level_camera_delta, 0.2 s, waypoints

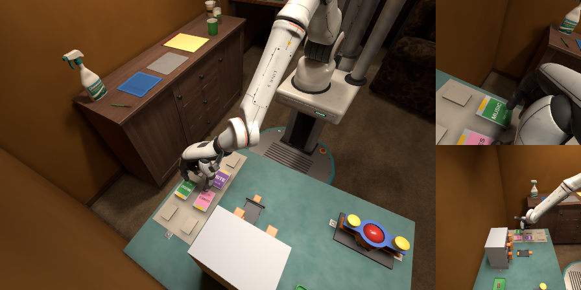R -125 664 365, -15 95 -26, -85 1 53, 40, tips 21 24 176, 21 109 178, 9 61 106, -14 57 94, -30 55 85. Base. Camera 719, -5 78 62, 100 7 0

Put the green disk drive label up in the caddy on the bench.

R468499506503501500501t500500500m500500500r500500499l500500500 B500500500
